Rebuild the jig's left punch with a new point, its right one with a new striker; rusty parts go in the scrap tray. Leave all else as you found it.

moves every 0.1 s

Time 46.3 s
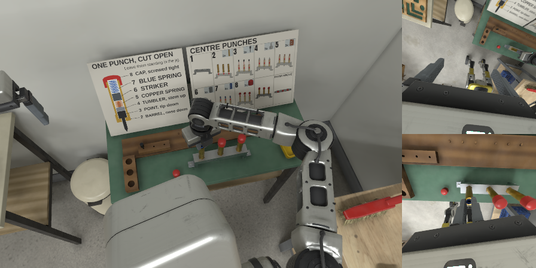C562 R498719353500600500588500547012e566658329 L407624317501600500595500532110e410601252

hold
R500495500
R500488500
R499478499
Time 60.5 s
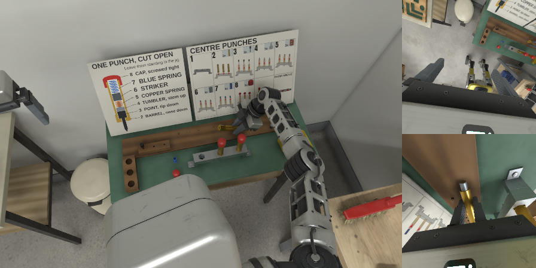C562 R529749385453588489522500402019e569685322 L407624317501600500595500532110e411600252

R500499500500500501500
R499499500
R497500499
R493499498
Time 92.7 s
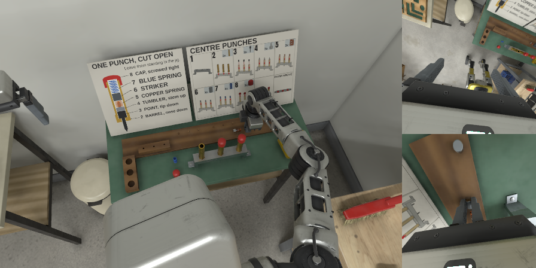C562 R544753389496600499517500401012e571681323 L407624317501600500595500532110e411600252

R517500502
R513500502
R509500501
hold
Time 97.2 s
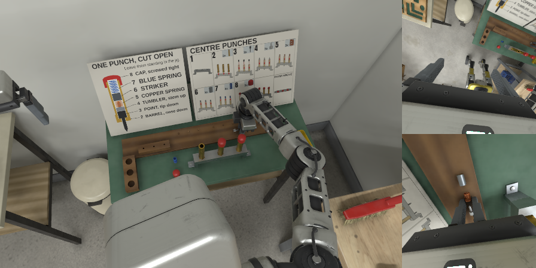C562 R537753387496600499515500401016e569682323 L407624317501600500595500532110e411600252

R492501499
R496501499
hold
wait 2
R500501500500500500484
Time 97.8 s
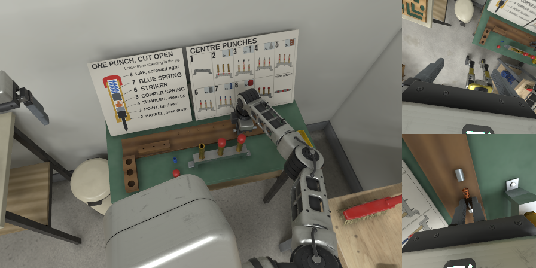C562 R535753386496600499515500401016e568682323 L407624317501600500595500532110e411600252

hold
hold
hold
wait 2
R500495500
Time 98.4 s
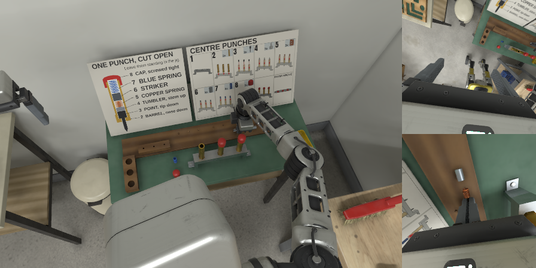C562 R535753386497600499515500401004e568682323 L407624317501600500595500532110e411600252

R500487500501499500500
R500473501503496499500e514487501
R499463500505493497500e518482501
R499455499507490495500
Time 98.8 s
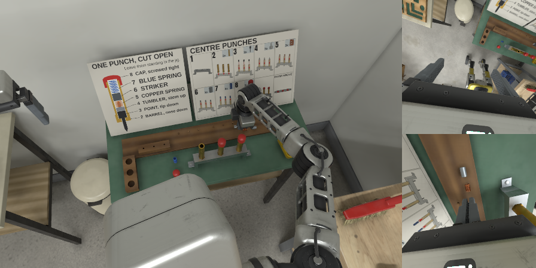C562 R535745387498600503519503402004e573678324 L407624317501600500595500532110e411600252

R499451499509488494500
R499448500510487493500
R498448500510486493500
R497448499510486493500
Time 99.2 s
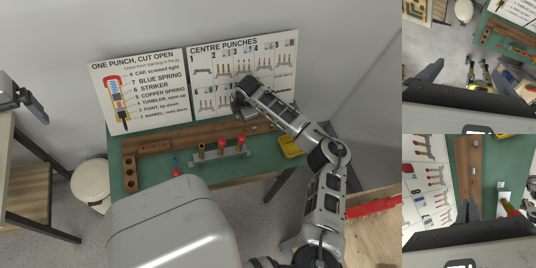C562 R534723386505598517537514408004e581669323 L407624317501600500595499532110e411600252

R498450499511487493500
R496456498511487493500
R493465495510486493500
R489477491510486493500e505489499
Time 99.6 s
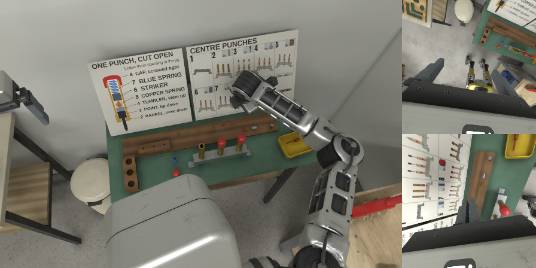C562 R532701385510593537559524423004e584663323 L407624317501600500595500532110e411600252

R485488488510487493500
R483495486510487494500
R482497485510486494500
R482499484511486493500
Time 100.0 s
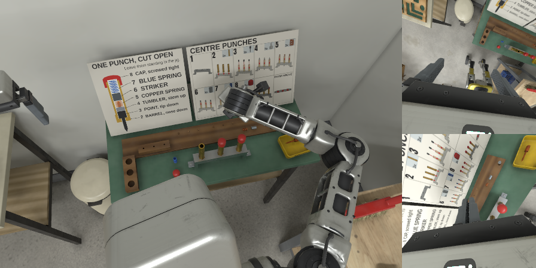C562 R525698379509585552575528441004e586661322 L407624317501600500595500532110e411600252

R481499484511486493500
R481499484510487493500
R481498485510487494500
R481498484510486494500
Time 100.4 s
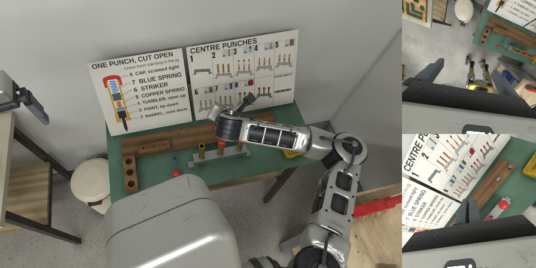C562 R517697372505574567588528462004e585662322 L407624317501600500595500532110e411600252

R481499484511486493500
R482502485511486493500
R483504487510487493500
R485508488510487493500
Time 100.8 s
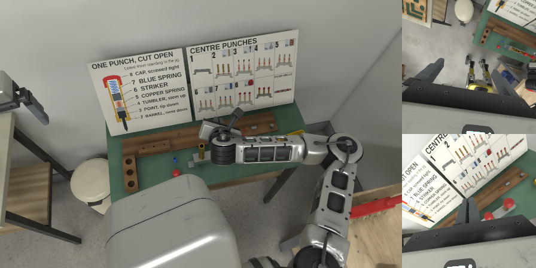C562 R510697366497562578596523486004e584664323 L407624317501600500595500532110e411600252

R486511489511486493500
R486512489511486494500
R486512489511486494500
R486513489510486493500
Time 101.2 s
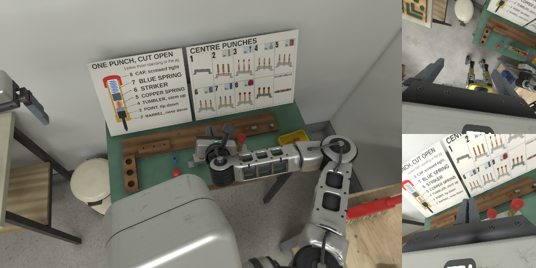C562 R504702361485549586599514509004e583667323 L407624317501600500595500532110e411600252

R486513489510487493500e496505501
R487513490510488494500
R489514491509489495500
R493515494505493497500
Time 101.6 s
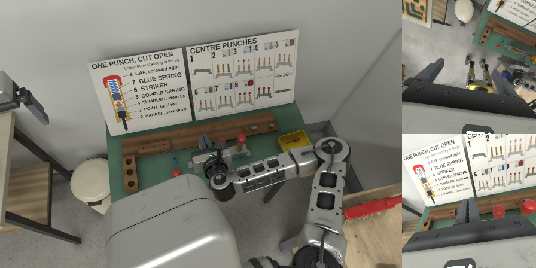C562 R498708356473538588596502528004e581670323 L407624317501600500595499532110e411600252

R497514498502497499500
R499509500
hold
hold
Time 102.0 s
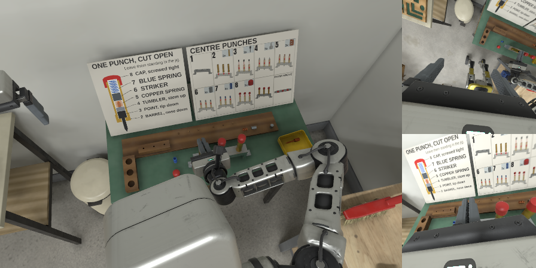C562 R497712356471537588595501531004e581672323 L407624317501600500595500532110e411600252

hold
R501503500500500499500
R501506501
R500505502502500500500
R499502502505500502500
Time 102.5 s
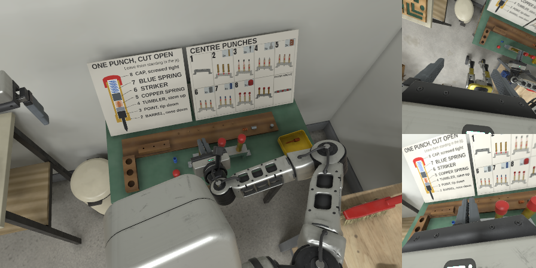C562 R498714356471536589595500531004e581673323 L407624317501600500595500532110e411600252

R499500501508500503500
R500499499509500503500
R501500498510500503500
R501500498510500503500
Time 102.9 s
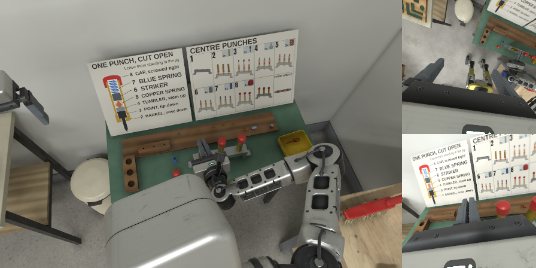C562 R497714356470523593595500531004e580677322 L407624317501600500595500532110e411600252

R501500499510500503500
R500500498509500502500
R500500498509500502500
R500500498509500503500e494506500
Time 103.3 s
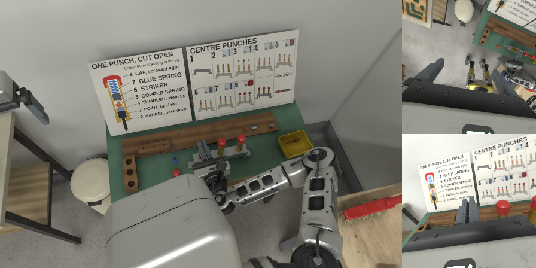C562 R498714355469511595595500531004e578680321 L407624317501600500595500532110e411600252

R501501499
R501501499502500501500
R501501499
hold
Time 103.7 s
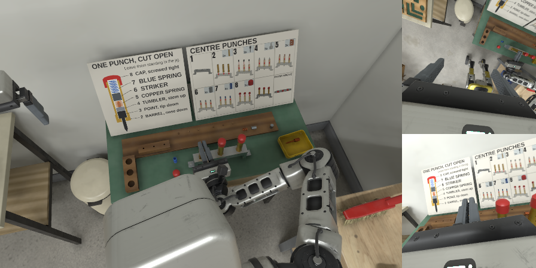C562 R498714355469503595595500531004e577681321 L407624317501600500595500532110e411600252

hold
R500501500
R500502500500500500519
hold
hold
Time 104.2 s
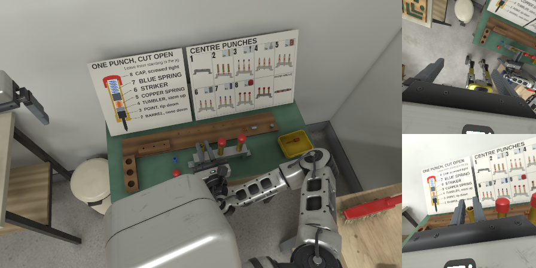C562 R498715355469503595595500531018e577682321 L407624317501600500595500532110e411600252

hold
hold
hold
R502495494
R504490489499501500503
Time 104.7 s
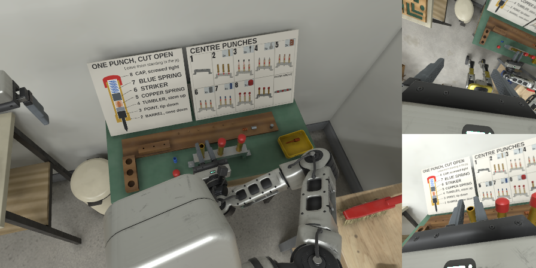C562 R498714354469503595595500531023e578682321 L407624317501600500595500532110e411600252

R507490490496502502500
R509492495492504504500
R510495502488507506500
R510496507486508508500
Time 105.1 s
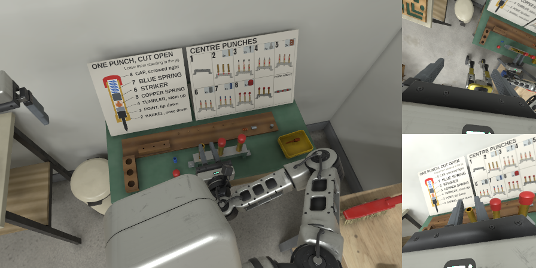C562 R502710351475513596597508524026e581680320 L407624317501600500595500532110e411600252

R510497509485508508500
R510497509485508508500
R510497508485508508500
R510497508486508508500
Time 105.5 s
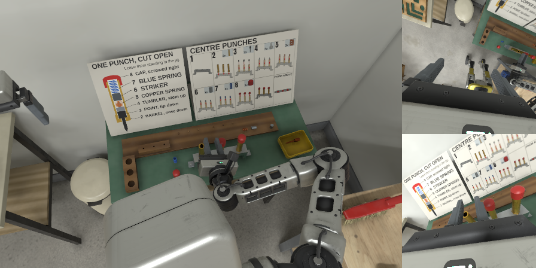C562 R506709355484532593597524509026e584677320 L407624317501600500595500532110e411600252

R510497509486508508500
R510496509485508508500
R509496508485508508500
R510497507485508508500
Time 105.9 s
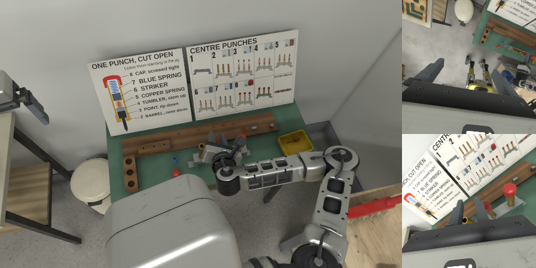C562 R510707359490550586593535491026e588674319 L407624317501600500595500532110e411600252

R511498508486508508500
R512498510486508507500
R514499512485509506500
R516500514485510506500e506488499
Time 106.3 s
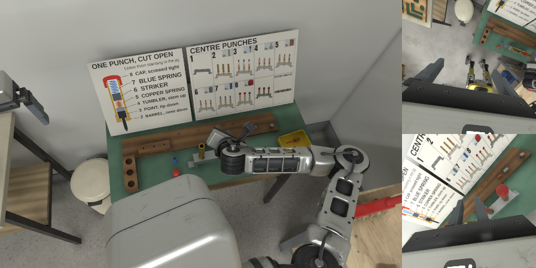C562 R515707363494567574587540471026e591671318 L407624317501600500595500532110e411600252

R518502516486511505500
R519503517486510505500
R520502518486510505500
R520502518486511505500
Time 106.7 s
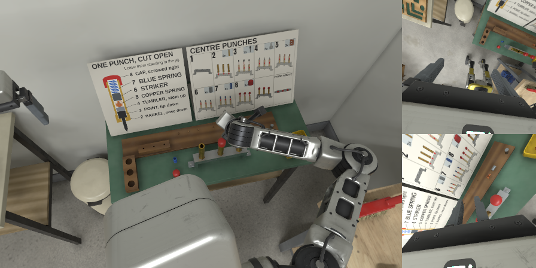C562 R524708371499581559578538450026e593667317 L407624317501600500595500532110e411600252

R520502517486511505500
R519501517486510505500
R519501517486510505500
R519502517485511505500
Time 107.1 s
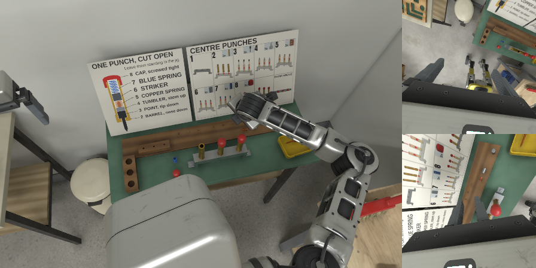C562 R532708378500592540566530431026e592666318 L407624317501600500595500532110e411600252

R518504516486511505500
R517507515487511505500
R514517512488512504500
R511529509489514503500
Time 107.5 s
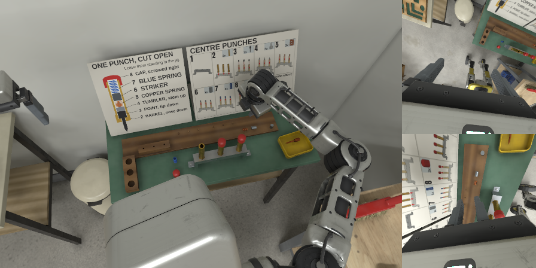C562 R538711384499597523553520417026e588666321 L407624317501600500595500532110e411600252

R508542506490515503500
R506549504491516502500
R505552503492516502500
R504550503493515502500
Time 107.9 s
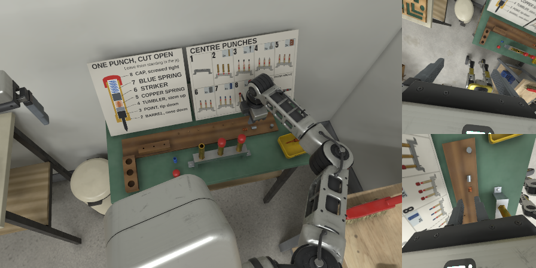C562 R542732387498600506529506404026e581674322 L407624317501600500595500532110e411600252

R504541502494513502500
R503529501495509501500
R501514501498505500500
R500504501
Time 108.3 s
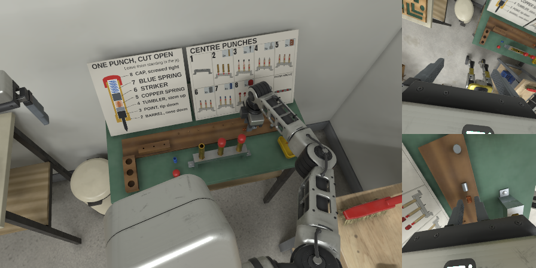C562 R543745387497600499515499401026e574679323 L407624317501600500595500532110e411600252

hold
R500500500
R500501500
R500506500500499500500
R500511500
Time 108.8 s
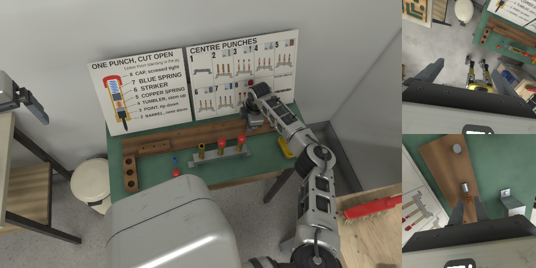C562 R543746388497600500515500401026e574679323 L407624317501600500595500532110e411600252

R500514500500499501500
R500514500
R500511500
R500508500
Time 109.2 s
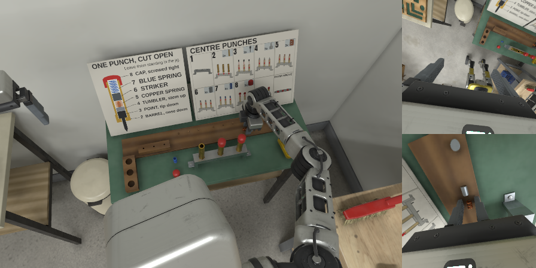C562 R543752388496600499516500401026e572682323 L407624317501600500595500532110e411600252

hold
hold
R500501500500500500483
hold
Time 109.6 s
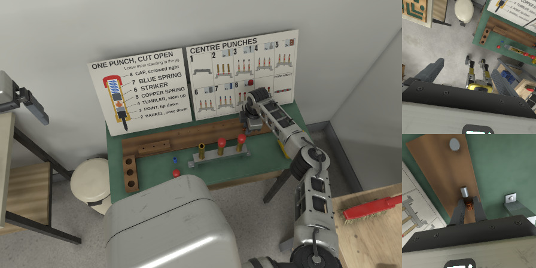C562 R543753388496600500516500401012e572682323 L407624317501600500595500532110e411600252

hold
hold
R500501500500500500496
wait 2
R500495500e503494501
R500487500500499499500
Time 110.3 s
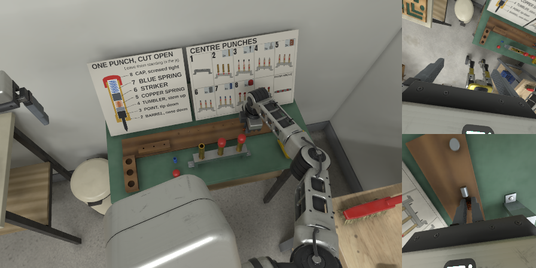C562 R543753387496600499516500401012e572681323 L407624317501600500595500532110e411600252

R500474500503496498500
R499464500505493497500
R499455500507490495500
R498450499509488494500
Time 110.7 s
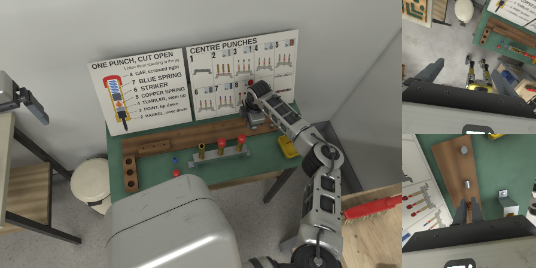C562 R542738388501600507526506404012e579675323 L407624317501600500595500532110e411600252

R497448499510487493500
R497448500511487493500
R497448500511486493500
R497450499510486494500e511479498
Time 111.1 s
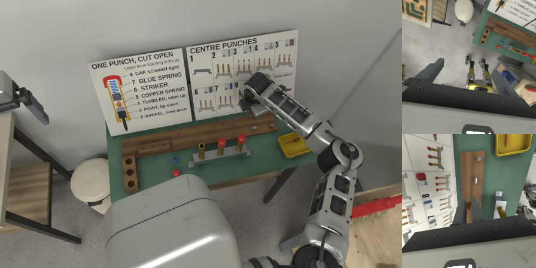C562 R541715387508597524546518413012e586667321 L407624317501600500595499532110e411600252

R495456497510487494500e509481498
R491464495510487493500
R486477491510486493500
R482488487510486493500
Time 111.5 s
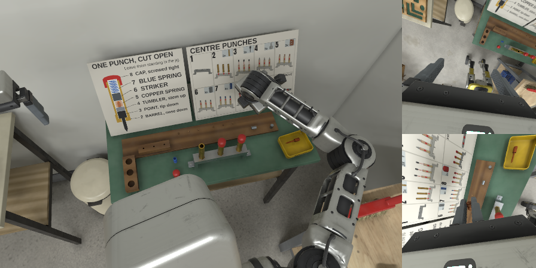C562 R537699385510591540564525427012e589661321 L407624317501600500595500532110e411600252

R480495485511487493500
R479498485511487494500
R478499484510486494500
R478499484510486493500
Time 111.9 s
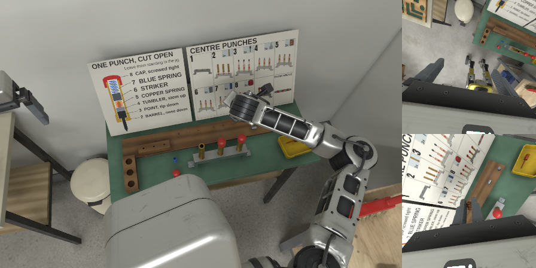C562 R529698378509582556580528447012e590661320 L407624317501600500595500532110e411600252

R477499483510486493500
R477499483510487494500
R477498483511487494500
R477499483511486493500
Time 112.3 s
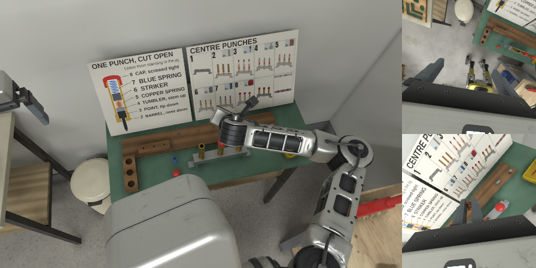C562 R520697372504573568590527466012e588663321 L407624317501600500595500532110e411600252

R479502485510486493500
R480505487510487493500
R481509488511487493500e494504503
R483512488511486494500
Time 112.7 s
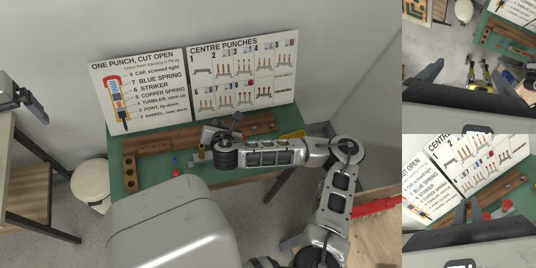C562 R511698365496561579597521489012e585665322 L407624317501600500595500532110e411600252

R484513489510486494500
R484514488510486493500
R484515488511486493500
R484515489511487494500
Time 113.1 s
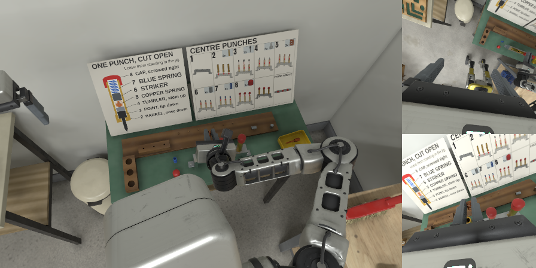C562 R503705359482547587598510515012e584668322 L407624317501600500595500532110e411600252

R485515489510488494500
R487515490508489495500
R492515494505493497500
R497514498502497499500
